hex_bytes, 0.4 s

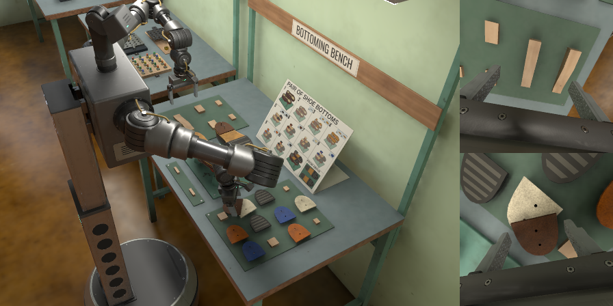R 25 1280 1169, 22 97 12, -16 16 -97, 84. L -206 1123 1665, 0 100 0, -87 0 -49, 108. Base. Camera 1315, 0 66 75, 100 0 0

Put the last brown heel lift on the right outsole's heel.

8027FB87F80F7FB7F63BF80080080080080080004D800800800
